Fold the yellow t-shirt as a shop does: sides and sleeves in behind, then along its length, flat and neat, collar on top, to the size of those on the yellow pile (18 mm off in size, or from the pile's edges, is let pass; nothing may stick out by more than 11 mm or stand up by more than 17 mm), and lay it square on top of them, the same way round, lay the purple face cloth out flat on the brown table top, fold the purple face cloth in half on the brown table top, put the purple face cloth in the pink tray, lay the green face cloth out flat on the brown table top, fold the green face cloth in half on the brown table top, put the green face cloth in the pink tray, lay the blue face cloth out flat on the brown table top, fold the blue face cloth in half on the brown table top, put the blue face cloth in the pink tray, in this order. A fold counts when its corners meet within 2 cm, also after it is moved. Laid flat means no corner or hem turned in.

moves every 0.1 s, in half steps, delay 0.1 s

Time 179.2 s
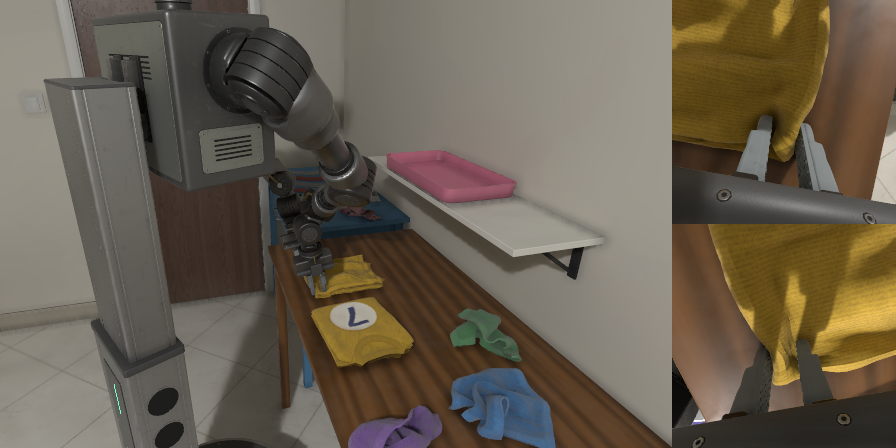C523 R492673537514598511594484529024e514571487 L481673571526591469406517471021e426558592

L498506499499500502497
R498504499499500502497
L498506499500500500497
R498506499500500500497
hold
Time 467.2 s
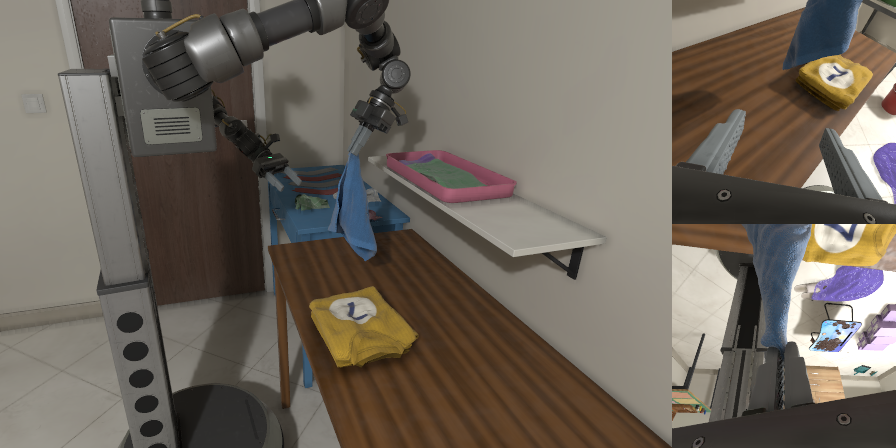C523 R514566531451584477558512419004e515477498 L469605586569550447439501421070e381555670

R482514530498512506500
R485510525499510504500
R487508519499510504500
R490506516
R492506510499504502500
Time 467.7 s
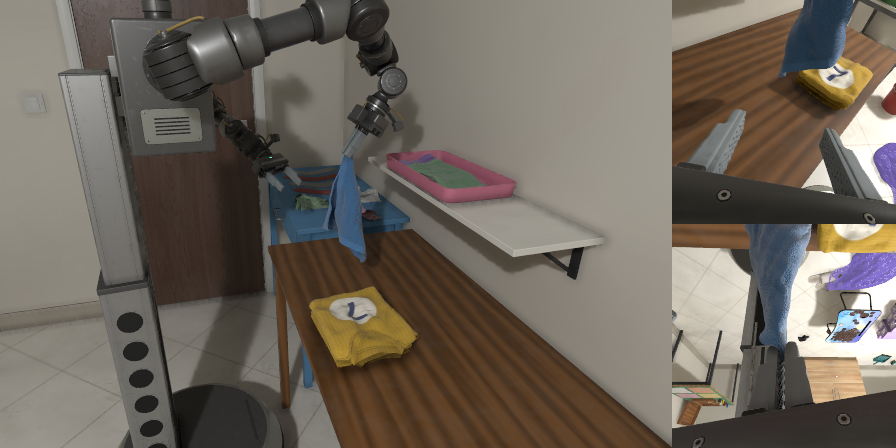C523 R510568538446582480550513414004e516482501 L469605586569550447439501421070e381555670

hold
hold
R500498500500502500500
hold
hold
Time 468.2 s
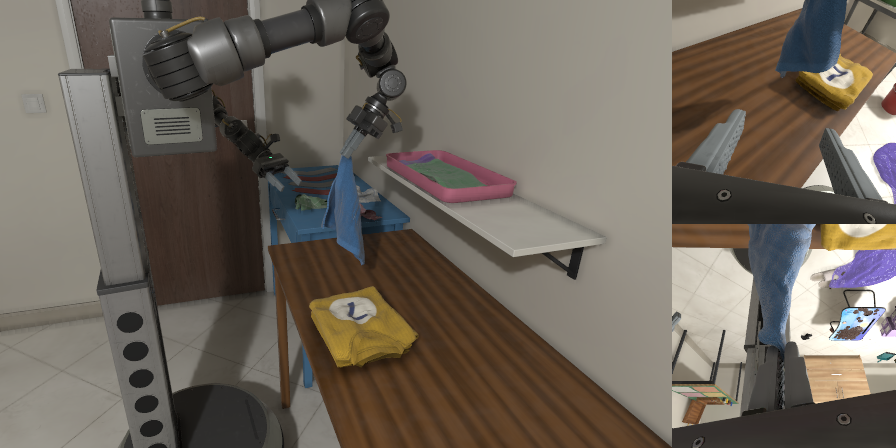C523 R510569539445581481548513413004e516484502 L469605586569550447439501421070e381555670

hold
hold
hold
hold
hold
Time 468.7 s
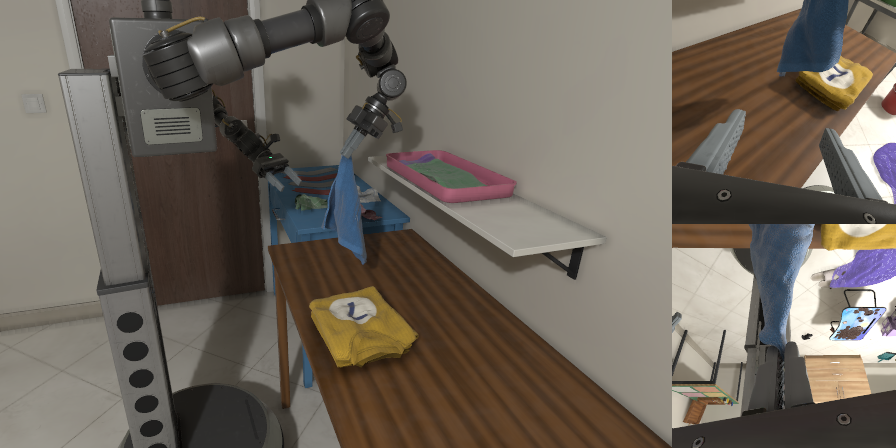C523 R510569539445581481548513413004e516484501 L469605586569550447439501421070e381555670

hold
hold
hold
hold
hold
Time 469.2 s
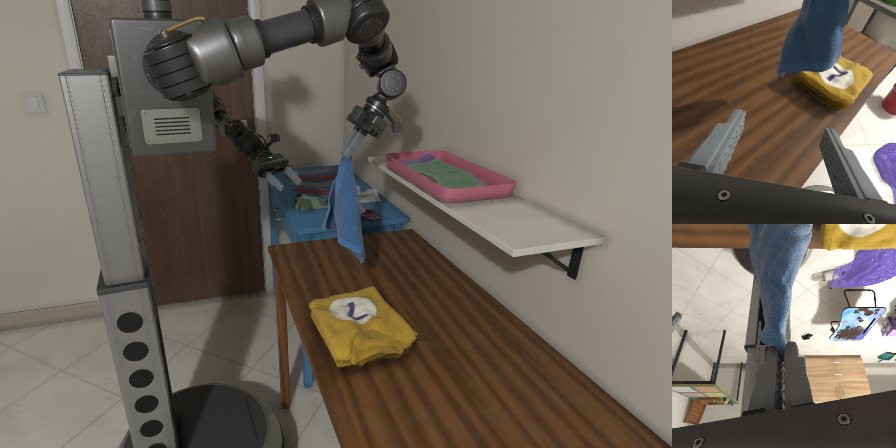C523 R510569539445581481548513413004e516484501 L469605586569550447439501421070e381555670

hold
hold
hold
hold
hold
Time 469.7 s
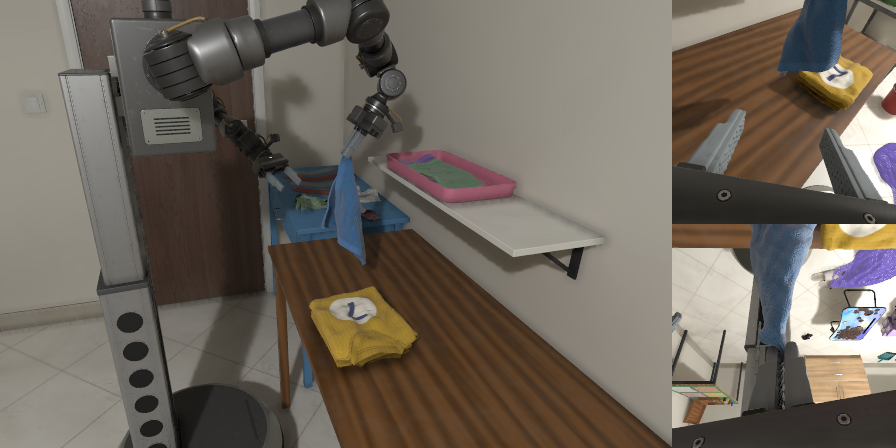C523 R510569539445581481548513413004e516484501 L469605586569550447439501421070e381555670

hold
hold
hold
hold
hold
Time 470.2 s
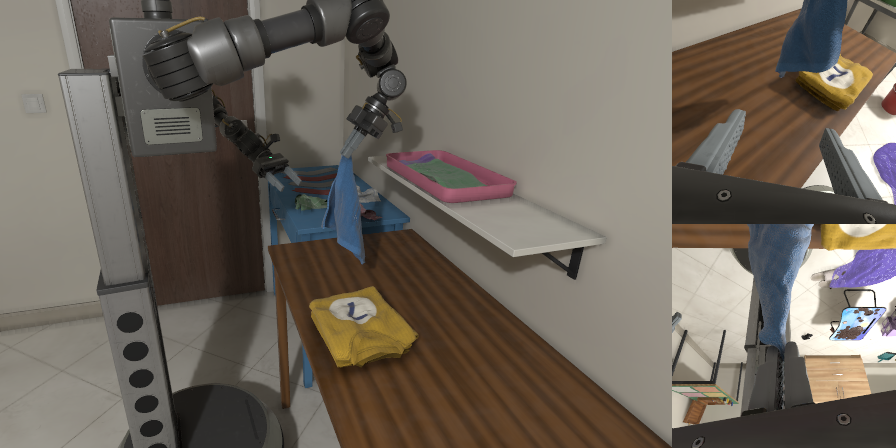C523 R510569539445581481548513413004e516484501 L469605586569550447439501421070e381555670

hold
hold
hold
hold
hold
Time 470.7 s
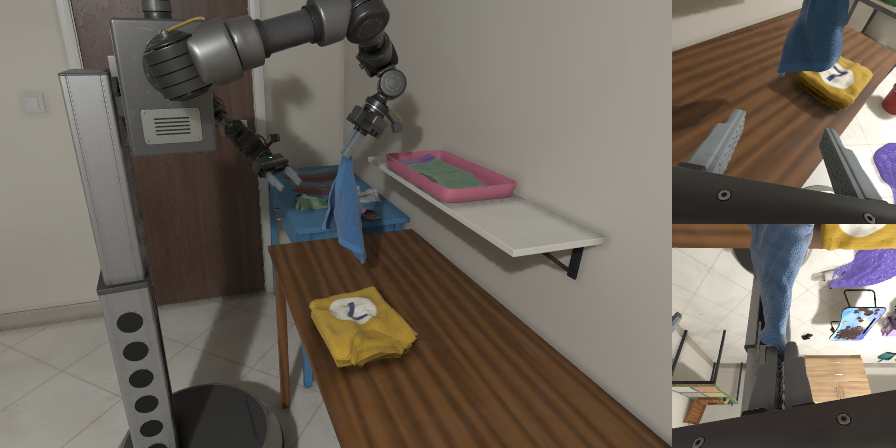C523 R510569539445581481548513413004e516484501 L469605586569550447439501421070e381555670

R500500500500498500500
R500500500501494498500
R500500500503490499500
R500498500503488497500
R500498500505484497500
R500498500505480497500
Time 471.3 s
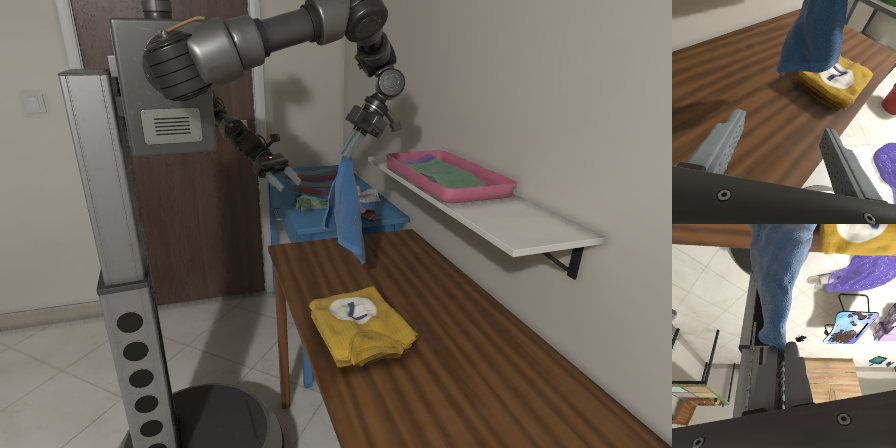C523 R510569539447582479553513416004e515483503 L469606586569550447439501421070e381555670

R500500500508476496500
R500498500508474494500
R500498500510472495500
R500498500510468495500
R500498500510466495500
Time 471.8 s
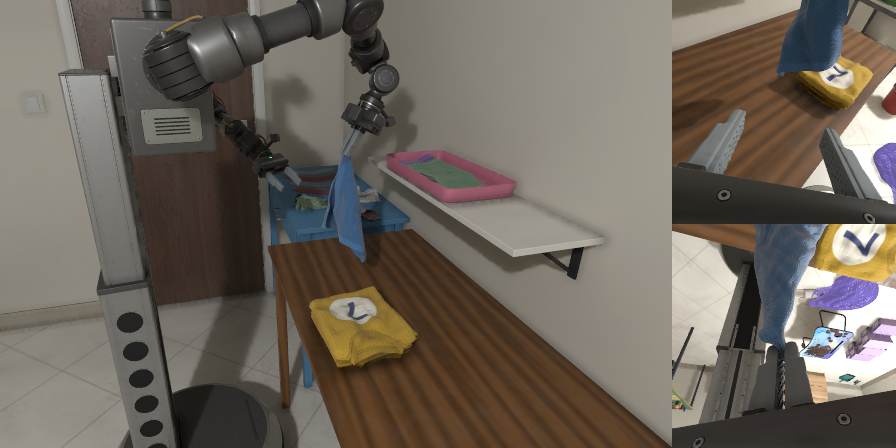C523 R510568539455585474570516430004e513479505 L469606586569550447439501421070e381555670

R500496500511462493500e482470511
R500496500511460493500
R501496503511460491500
R502498501513460492500
R502498501513458494500e499488491
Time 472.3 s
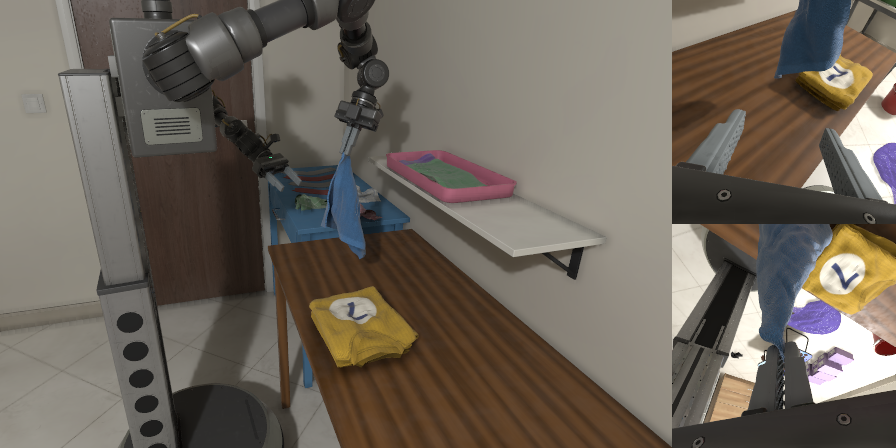C523 R510568539469590470589517457004e509473507 L469606586569550447439501421070e381555670

R500498500513456494500
R502498501513456494500
R502496501512456496500
R500496500513454500500
R500496500512452502500
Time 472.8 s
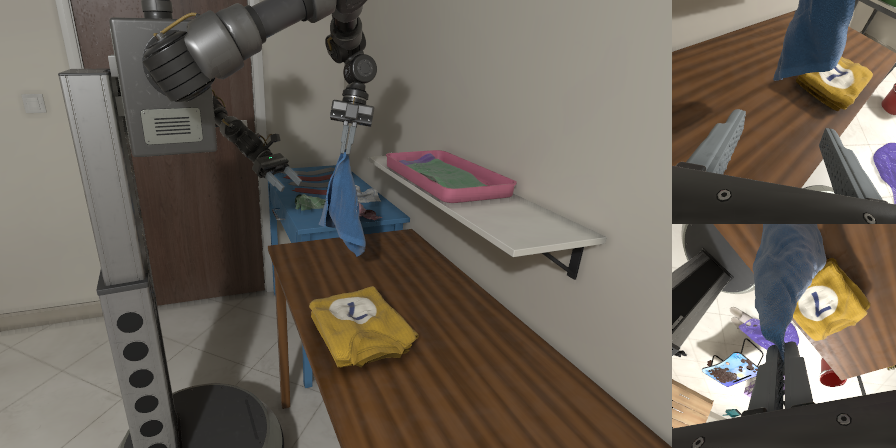C523 R511568539485595472599514495004e508469505 L469606586569550447439501421070e381555670

R502498501509454503500
R504498501509456503500
R502498501509454503500
R501498503512454502500
R502496501510454501500e506496483
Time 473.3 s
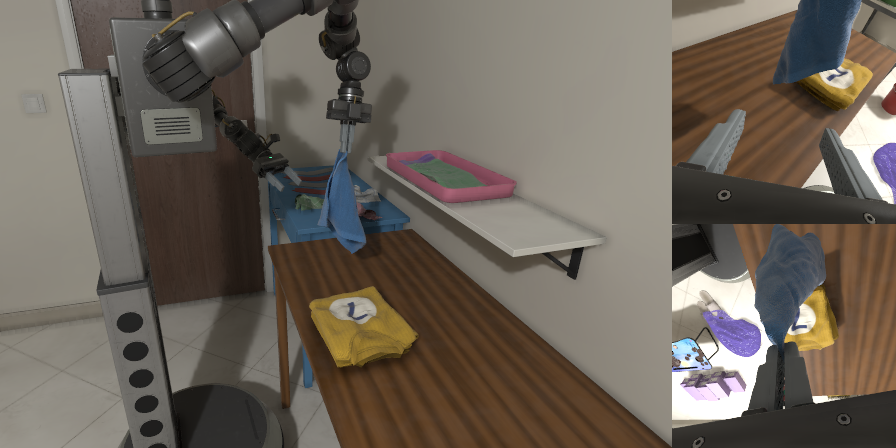C523 R511567540493597476592515535004e507465503 L469606586569550447439501421070e381555670

R502496501509454503500
R502498501509454503500
R502498501511454504500
R501498503511454504500
R500498500508454501500e494484487
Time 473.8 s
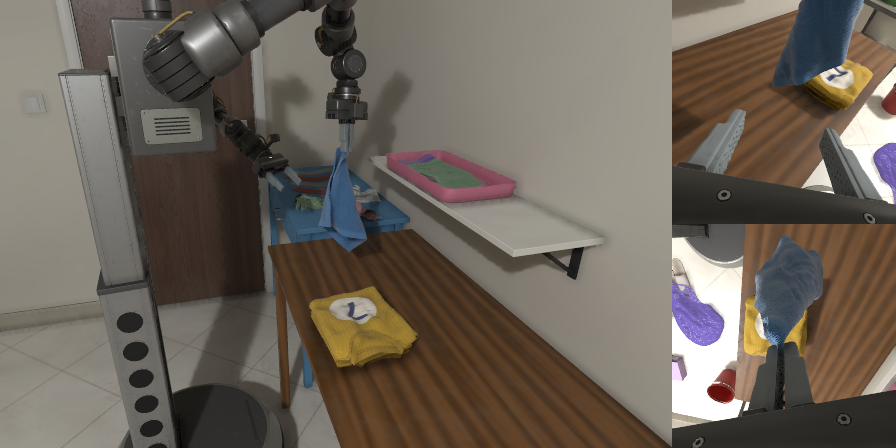C523 R511566540499599483571512570004e508463499 L469605586569550447439501421070e381555670

R500498500507454498500
R500496500505454497500
R501496503504452499500
R501496503504452499500
R502496501505452497500e511502480
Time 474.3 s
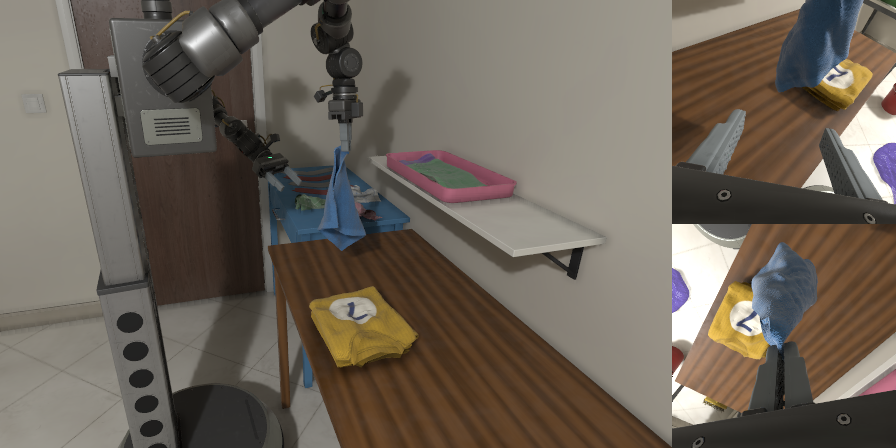C523 R511566540505599490537508592004e507460496 L469605586569550447439501421070e381555670

R501496498505454497500
R501498498504454499500
R502498501504454499500
R501498503507452498500
R501498503507452498500
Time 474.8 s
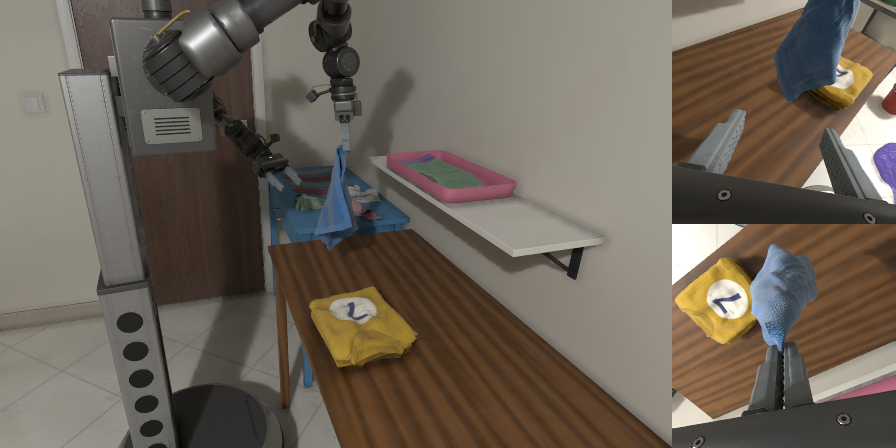C523 R512565540509600496498504600004e508459492 L469605586569550447439501421070e381555670

R500498500505452497500
R500500500504454499500
R500500500505452497500e502496482
R500500500505454497500
R500498500505454497500e511506474
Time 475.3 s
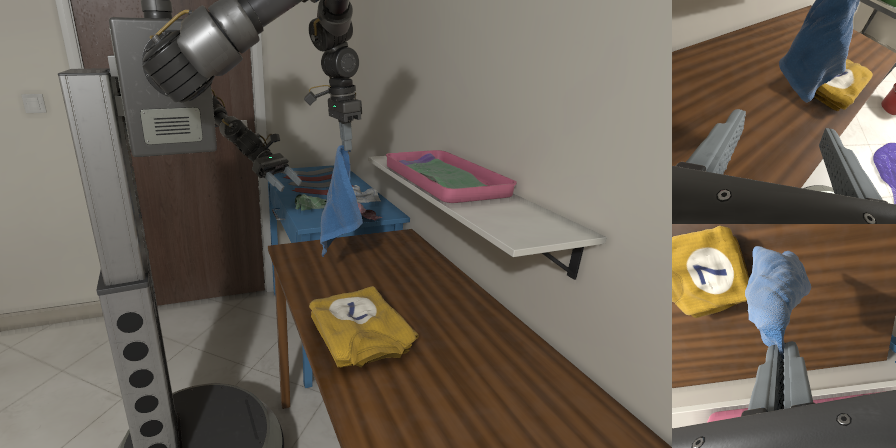C523 R512565541510599505458500591004e509459487 L469606586569550447439501421070e381555670

R499500502504456499500e519518468
R499500502504456499500
R502500501504458499500
R502498501505460497500
R500500500505462497500
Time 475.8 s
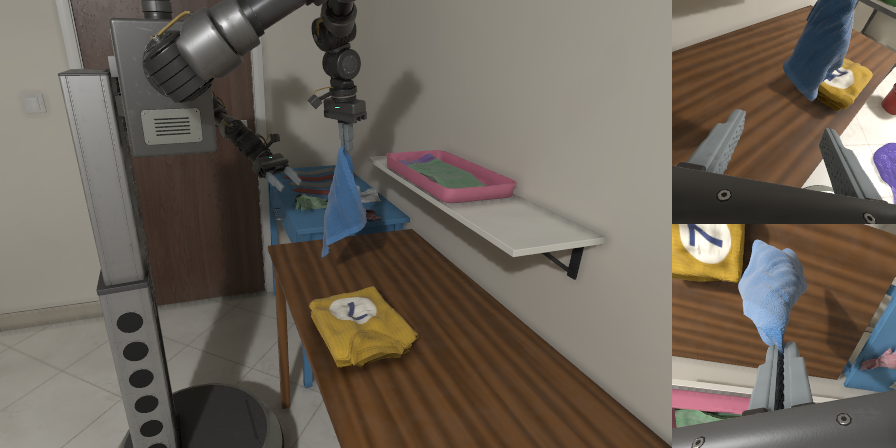C523 R512565541508599513427497569004e512461481 L469605586569550447439501421070e381555670

R498500499504464499500
R500500500503468499500
R500500500503470499500
R500500500503474499500
R500500500503478499500
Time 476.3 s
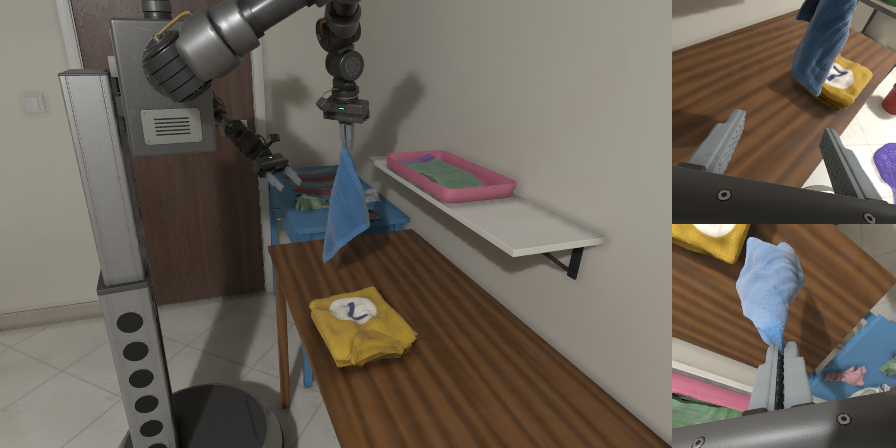C523 R512565541505598518410497544004e513462477 L469605586569550447439501421070e381555670

R500500500503480499500
R500500500503484499500
R500500500502488501500
R500500500500492500500
R500498500500494500500
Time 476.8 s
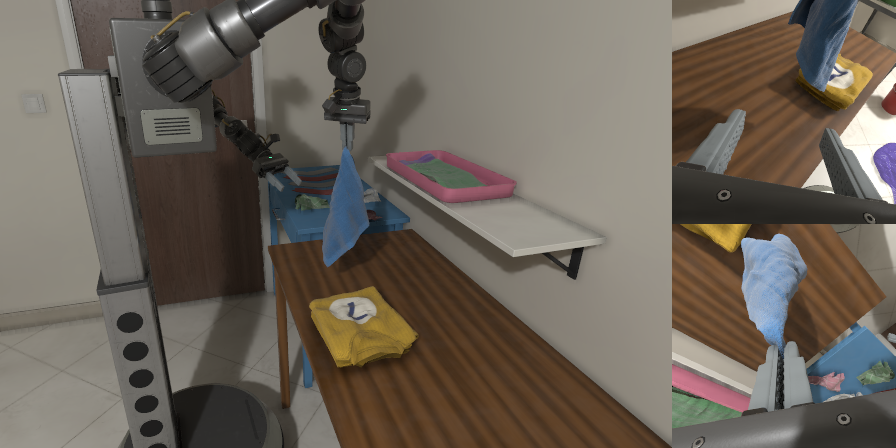C523 R512565541503598520404497529004e514463475 L469605586569550447439501421070e381555670

hold
hold
hold
hold
hold
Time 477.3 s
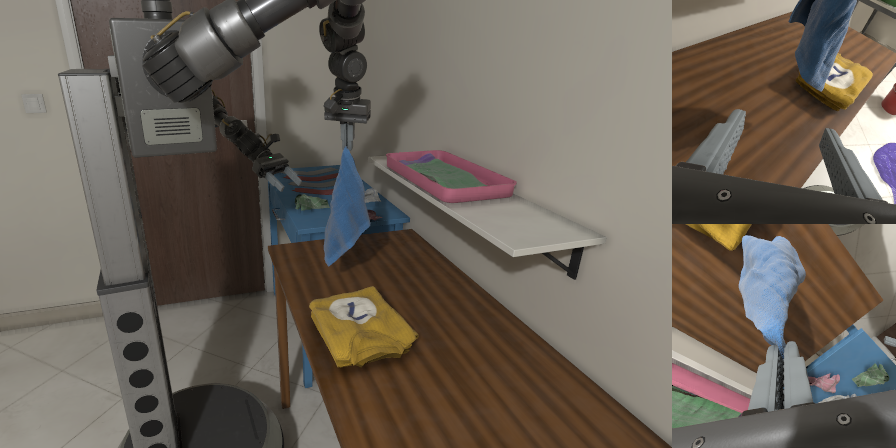C523 R512565541502598521404497527004e514463474 L469605586569550447439501421070e381555670

hold
R501502498
hold
hold
hold
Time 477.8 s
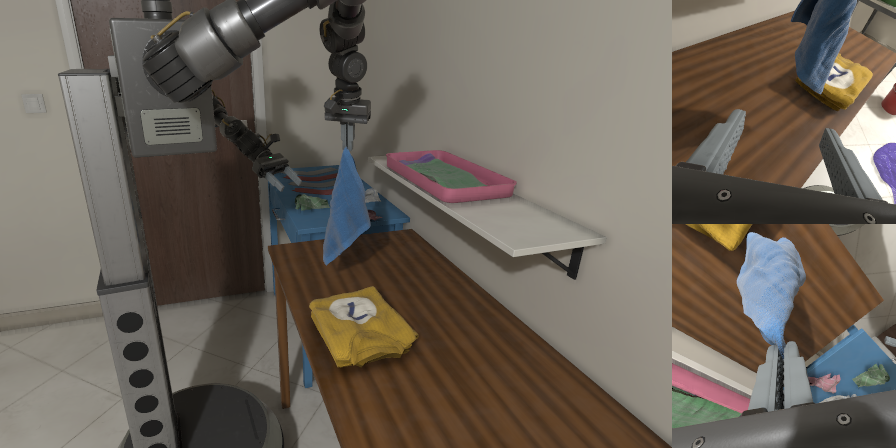C523 R513565541502598521404497527004e514463474 L469605586569550447439501421070e381555670

hold
hold
hold
hold
hold
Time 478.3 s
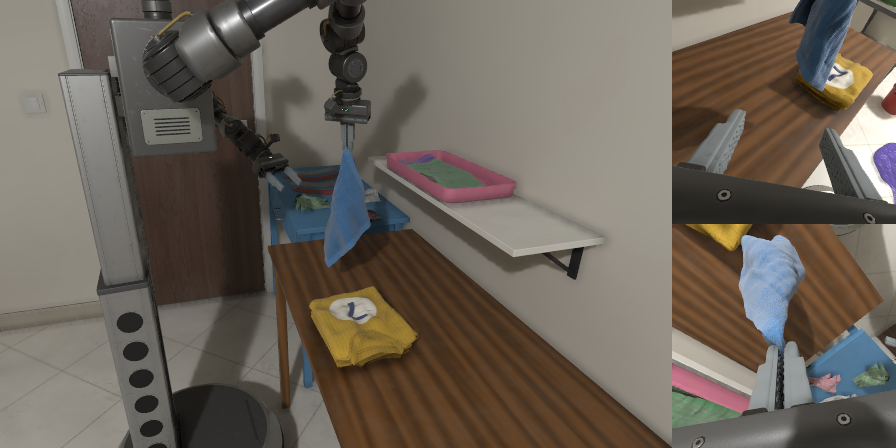C523 R513565541502598521404497527004e514463474 L469605586569550447439501421070e381555670

hold
hold
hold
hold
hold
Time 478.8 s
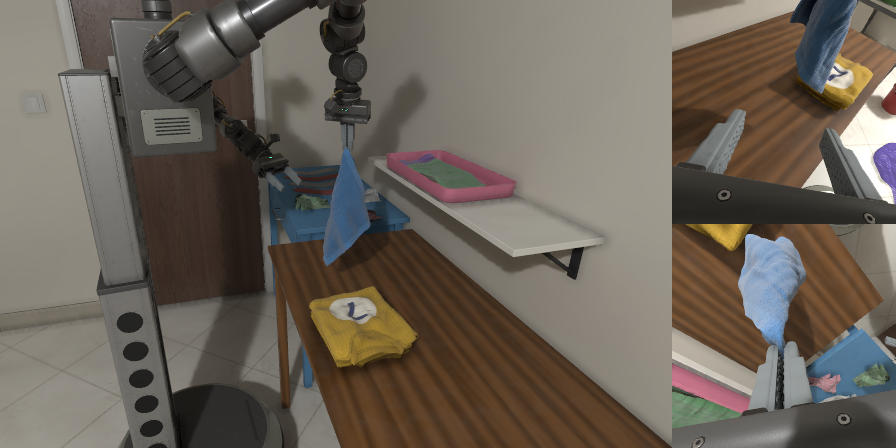C523 R513565541502598521404497527004e514463474 L469605586569550447439501421070e381555670

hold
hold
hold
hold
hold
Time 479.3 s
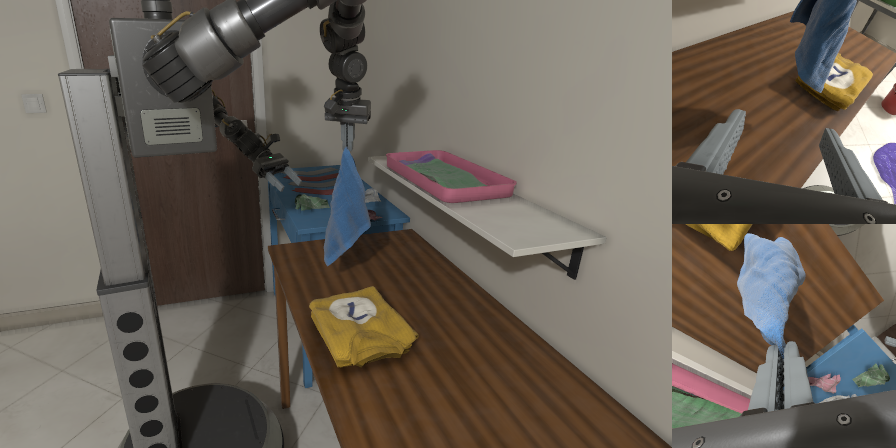C523 R513565541502598521404497527004e514463474 L469605586569550447439501421070e381555670

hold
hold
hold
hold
L509500499499502497495
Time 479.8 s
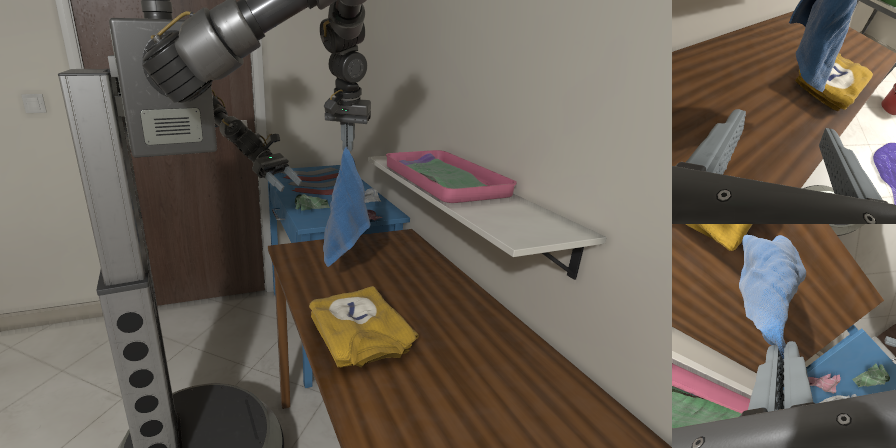C523 R513565541502598521404497527004e514463474 L469605586569550447439501421070e381555670

L520500496499506497500
L537500491497510495500
L548500489498512493495
L558500484497514491500
L563500481496516488495
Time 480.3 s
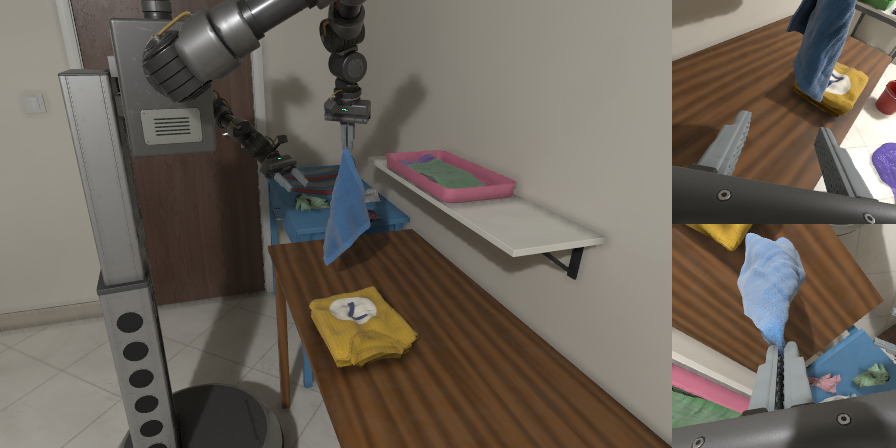C523 R513565541502598521404497527004e514463474 L476606584567546441433502426060e386557670

L567500476496518488500
L566500474496520488495
L565500471496520488500
L563502468494520487495
L562502466494520487500
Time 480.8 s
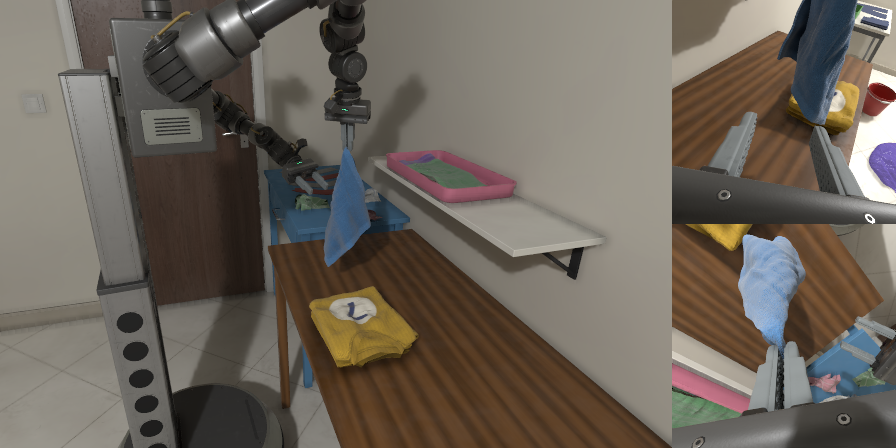C523 R513565541502598521404497527004e514463474 L493606578560536429422507437046e401562665

L561504463496520488495
L559502461496520488500e573506463
L556504458496518488495e572506461
L555504455495516490500
L550508451496514492500
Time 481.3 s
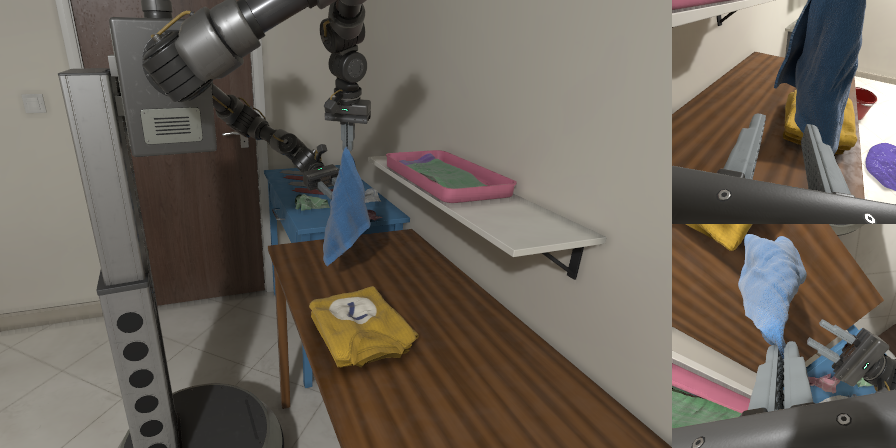C523 R513565541502598521404497527004e514463474 L508607568551527418414513451035e419565656

L549510449498512493500
L545512448498510493500
L540514450498510493500
L532514456498510493500
L524510466
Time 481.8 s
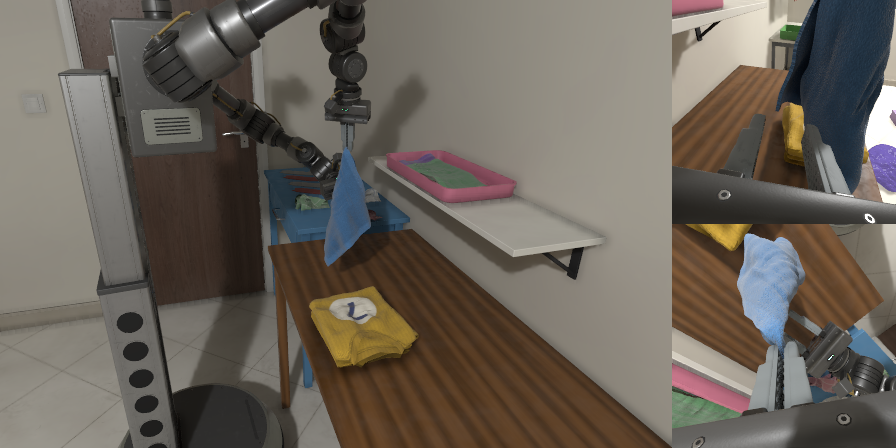C523 R513565541502598521404497527004e514463474 L519610556543522412410517460035e434568643

L516506476499504497500
hold
L501502496
hold
hold
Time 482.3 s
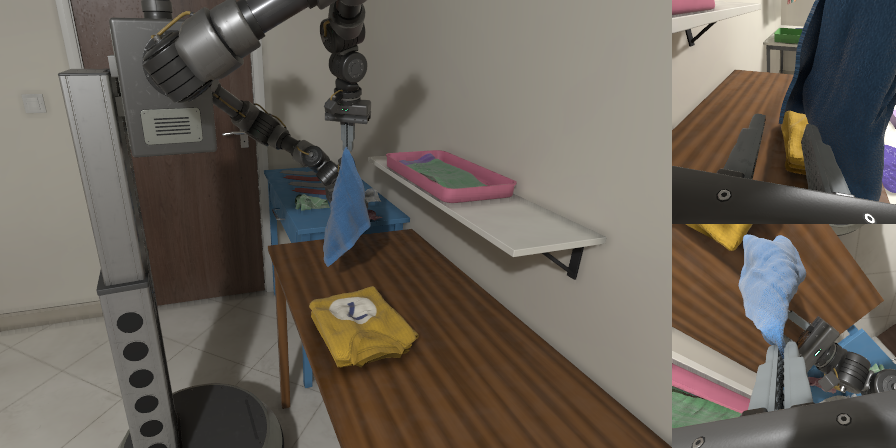C523 R513565541502598521404497527004e514463474 L522611551541520411409518462035e439568637

L500498500
hold
hold
hold
hold
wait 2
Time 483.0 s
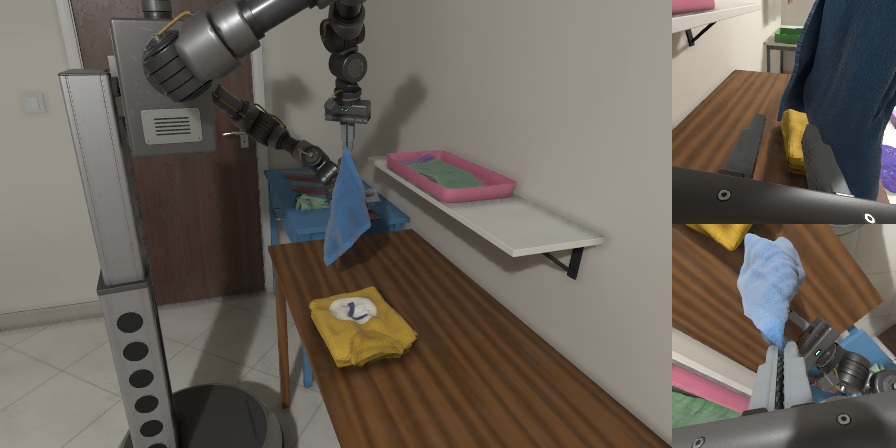C523 R513565541502598521404497527004e514463474 L522611551541520411409518462035e439568637

hold
hold
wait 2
L501500498
L505502491
L508504482
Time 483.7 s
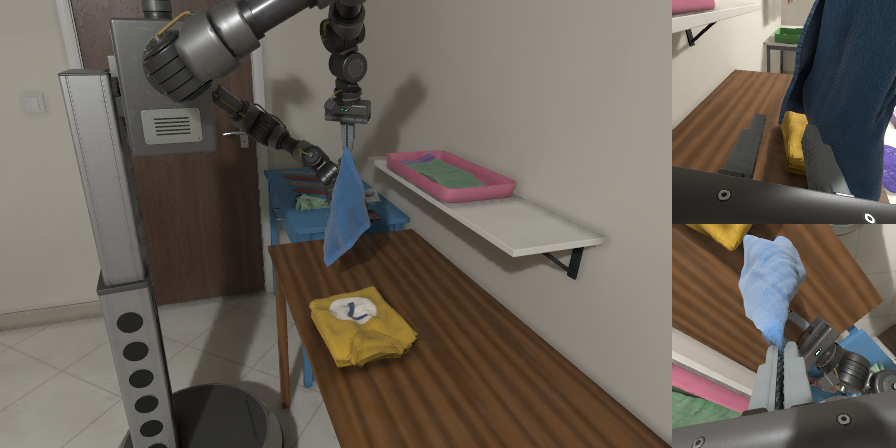C523 R513565541502598521404497527004e514463474 L522611551541520411409518462035e439568637

L513506473
L517508468
L518508464
L516508465
L514506471
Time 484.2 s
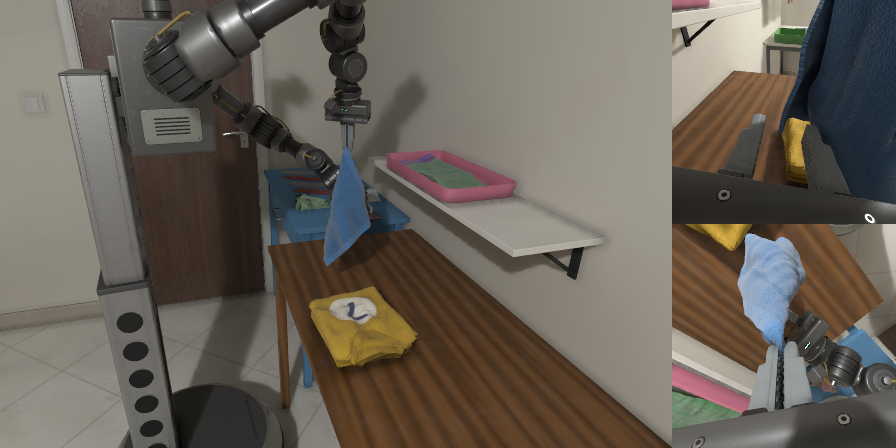C523 R513565541502598521404497527004e514463474 L526612545541520411409518462035e443570631

L512504477
L507502485
hold
hold
hold
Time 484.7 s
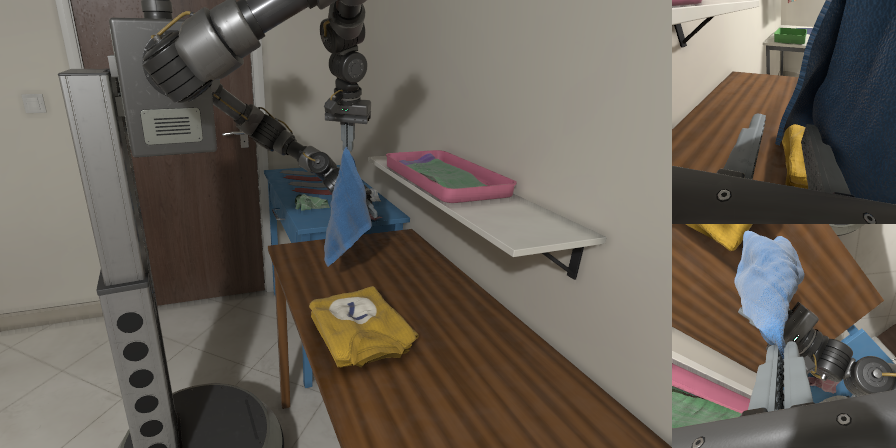C523 R513565541502598521404497527004e514463474 L528613540541520411409518462035e445570626

L499500502500500500493
L500500500
hold
L500500500500500500493
hold
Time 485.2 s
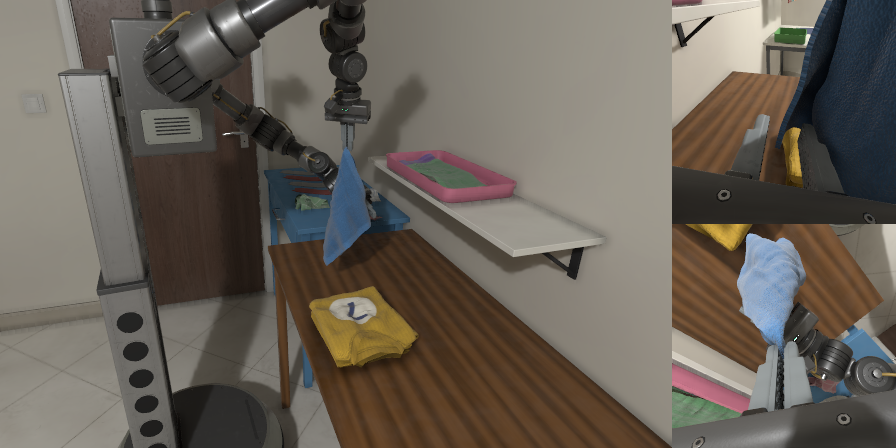C523 R513565541502598521404497527004e514463474 L528613540541520411409518462028e445570626

L500500500500500500493
hold
L500498500500500500495
hold
L500500500500500500497
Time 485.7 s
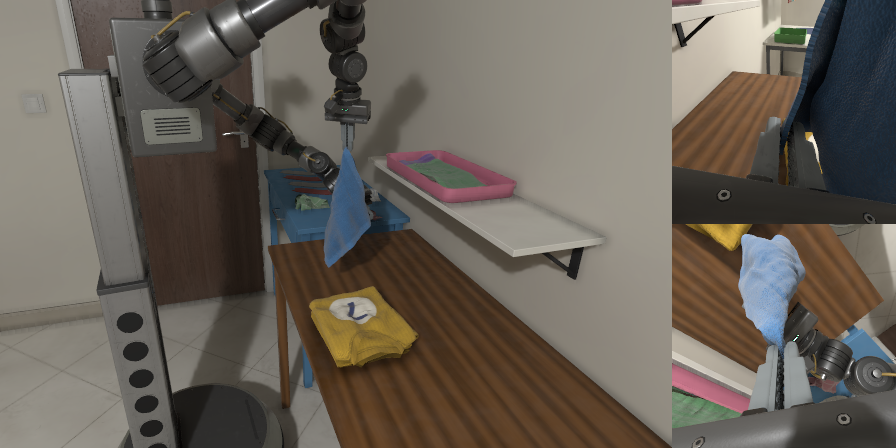C523 R513565541502598521404497527004e514463474 L528614540541520411409518462009e445570626

hold
L498500499500500500497
hold
hold
L500500500500500500504
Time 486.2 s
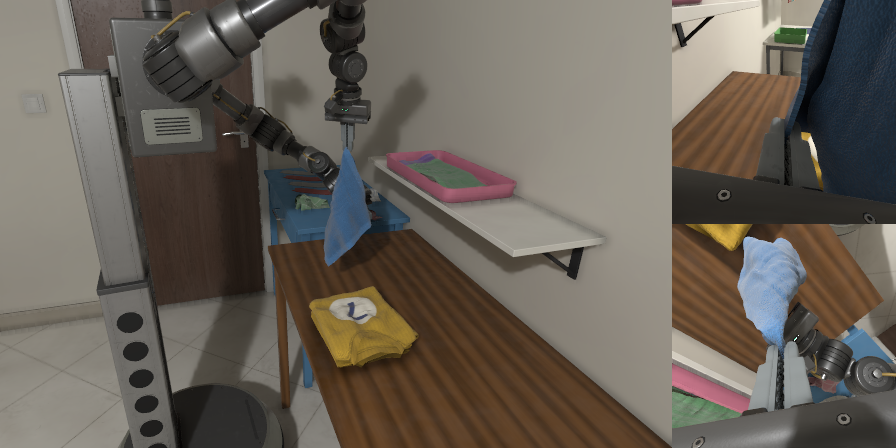C523 R513565541502598521404497527004e514463474 L528613540541520411409518462003e445570626

hold
hold
hold
hold
hold
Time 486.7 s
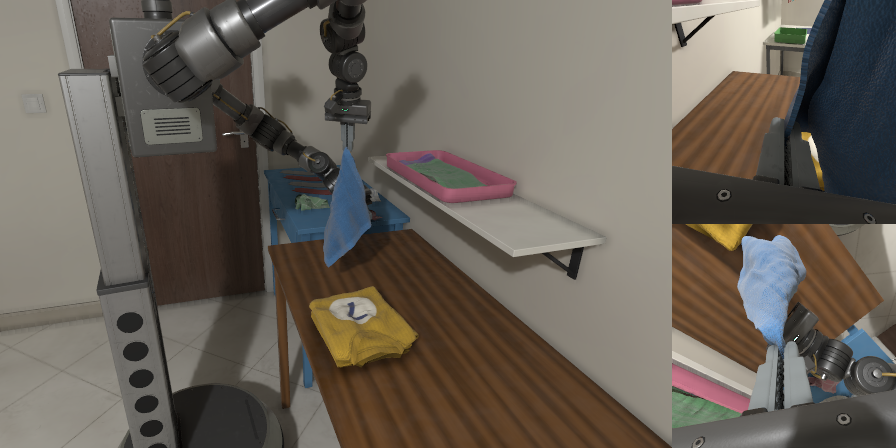C523 R513565541502598521404497527004e514463474 L528614540541520411409518462003e445570626

hold
hold
hold
hold
hold
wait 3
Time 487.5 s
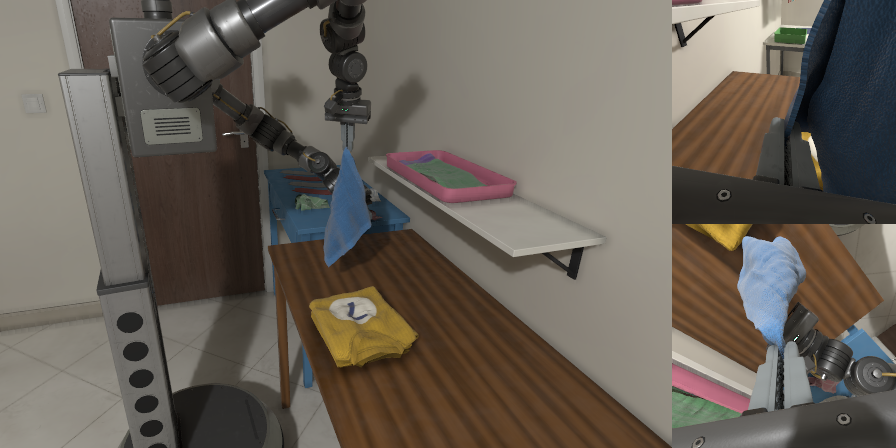C523 R513565541502598521404497527004e514463474 L528614540541520411409518462003e445570626

hold
R500500500500498500500 L499498502
R500500500500494500500 L500496506502500501500
R500500500499490497500e496492507 L500494513504500501500
R499500502499486496500 L499492516506500502500
R499500502497484495500 L497492520506500500500
R497502501497480495500 L497490522508498501500
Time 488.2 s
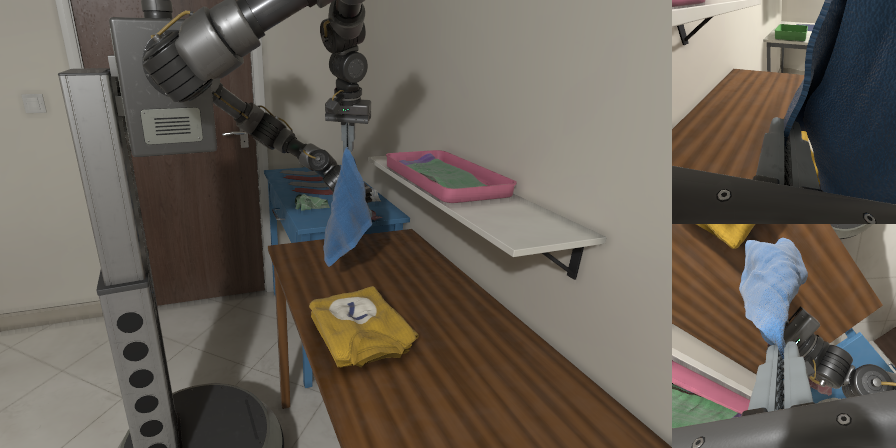C523 R513565541503598520402498522004e514462475 L528613542541523412409518462003e445569628

R499502502497476495500 L497488527509498503500
R499504502497474495500e503508503 L498486531509498503500
R501506503498472493500e510518501 L497486533509500503500e499472534
R501508503498470493500 L495488534511500504500e499470534
R503506503496470492500 L494486536512498502500e497470535
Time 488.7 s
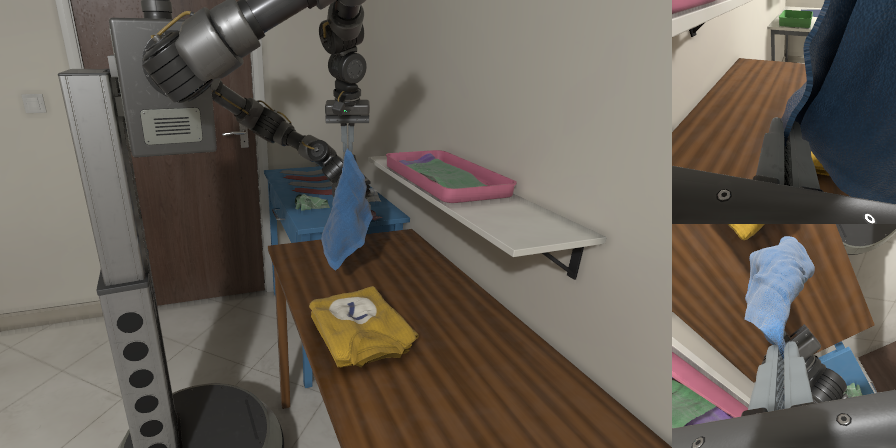C523 R513566542503598519400503501004e514464477 L527610549542530414409519463003e444564635

R501508504496470492500 L492488535511498504500
R501508504496470492500 L492486537511498504500
R499510504496468492500 L490486537511500504500
R501510503496468492500 L488488536514500503500
R503512505498470493500 L488490536516498503500
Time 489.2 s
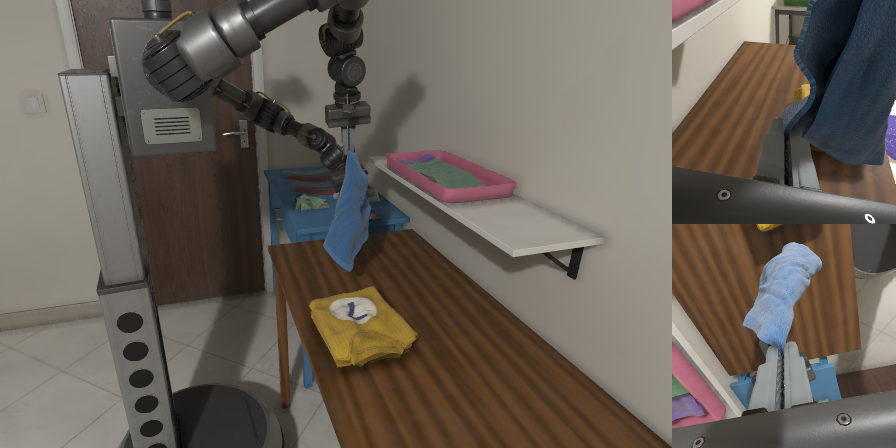C523 R513568543505598517404509475004e514464480 L526606558542540418409520463003e443557643

R504512506498470493500 L490490537518498504500
R504514508498468493500 L487490538517498506500
R504516508497468491500 L487488538517498506500
R506518508497470491500e506518515 L487490540517498506500
R505520510496470492500e511526510 L487488540518498504500
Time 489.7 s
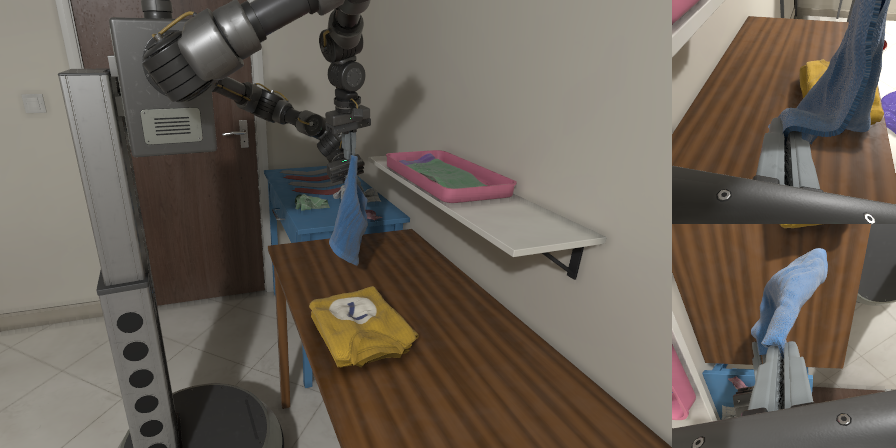C523 R514572544507598516414514450004e514466483 L523604567542552426409522465003e441550650

R505522510498470493500e511526510 L487490540518498504500
R508522509498470493500e506518515 L487490538517498506500
R506522508496468492500 L487490538517498506500
R505522510496468492500 L487492540517498506500
R504522512497468491500 L487490540518498504500
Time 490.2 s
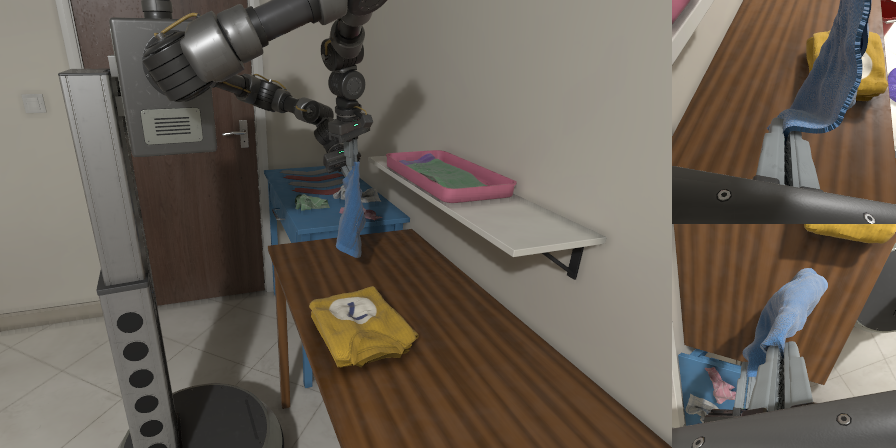C523 R516577547509598515431517429004e516471487 L519601577541564435409523466003e440542656

R506522513496470492500e508524513 L485492539518498504500
R507522511496470492500e511532510 L487492538518498504500
R507522511496470492500e509528511 L486492535519498506500
R507522511496470492500 L486492535521496507500
R504524512494470492500 L482492536521498507500
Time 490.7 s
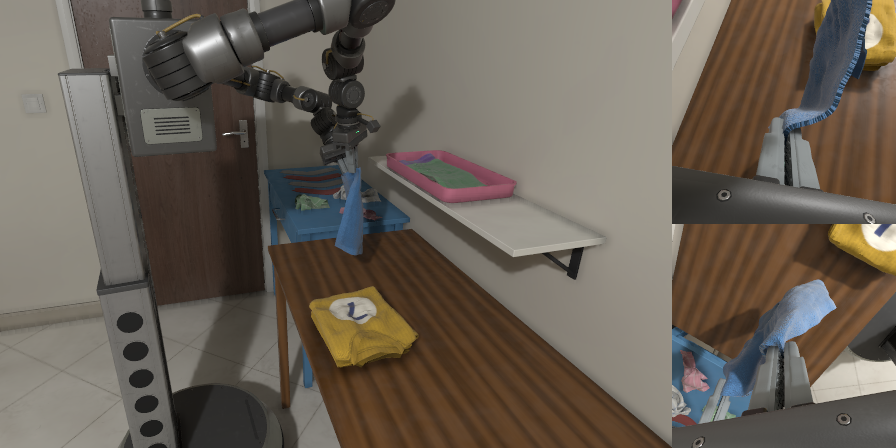C523 R517583550511598515454519413004e518477491 L516599587539575447409525468003e439534659

R504524514494470492500 L480494535519498506500
R506524515494470492500 L480492535520498504500
R506524515496470494500e503526516 L480494534520496504500
R506524513496472494500e507534511 L483494532520498504500
R506524513496472494500 L482496528517498506500
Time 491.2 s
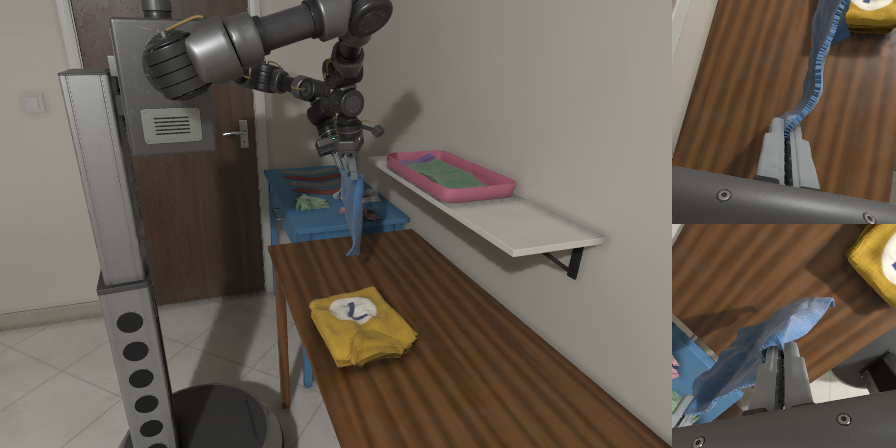C523 R519589553514598514479516404004e518481496 L511598596537585461408526469003e439527661

R506522513496474492500 L485494527517498506500
R504520512496478492500 L484494524515498505500e506472500
R503516511497482495500 L486494523512498502500
R501514509497484497500 L488498517509500503500
R503510505499488497500 L492498512508500503500
